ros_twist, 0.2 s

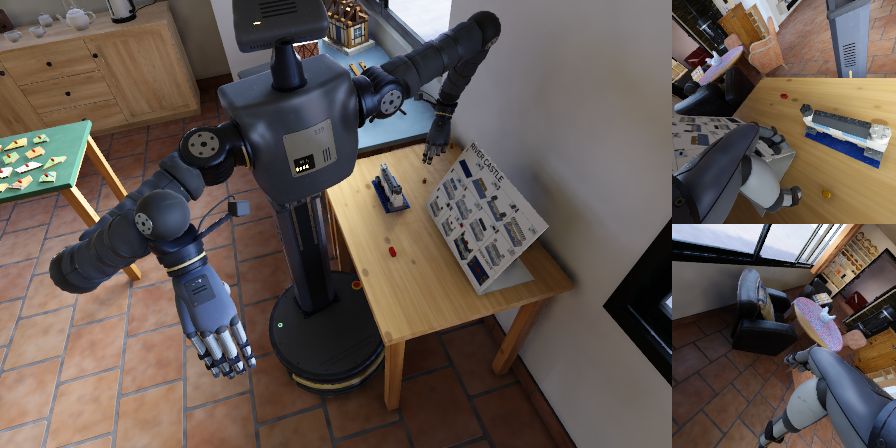R 469 -317 502, 0 0 -100, 100 0 0, 96, tips 15 -12 123, 21 106 124, 4 106 125, -13 107 122, -28 104 102. L -50 517 168, -11 -3 -99, -66 75 5, 55, tips 15 -12 124, 24 -82 125, 6 -82 125, -10 -40 66, -21 -40 59. Base. Camera 840 -278 1075, -63 28 -73, 48 87 -8

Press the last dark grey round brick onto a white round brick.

right_twist: {linear: {x: 0.000, y: 0.000, z: 0.000}, angular: {x: 0.00, y: 0.00, z: 0.00}}
right_gripper: {position: 0.096}
right_thumb: {thumb_x: 0.000, thumb_y: 0.000, thumb_z: 0.000}
right_index: {index_x: 0.000, index_y: 0.000, index_z: 0.000}
right_middle: {middle_x: 0.000, middle_y: 0.000, middle_z: 0.000}
right_ring: {ring_x: 0.000, ring_y: 0.000, ring_z: 0.000}
right_little: {little_x: 0.000, little_y: 0.000, little_z: 0.000}
left_twist: {linear: {x: -0.050, y: 0.247, z: -0.044}, angular: {x: 0.47, y: -0.43, z: -0.27}}
left_gripper: {position: 0.056}
left_thumb: {thumb_x: 0.000, thumb_y: 0.000, thumb_z: 0.000}
left_index: {index_x: 0.000, index_y: 0.000, index_z: 0.000}
left_middle: {middle_x: 0.000, middle_y: 0.000, middle_z: 0.000}
left_ring: {ring_x: 0.000, ring_y: 0.000, ring_z: 0.000}
left_little: {little_x: 0.000, little_y: 0.000, little_z: 0.000}
cmd_vel: {linear: {x: 0.000, y: 0.000}, angular: {z: 0.00}}
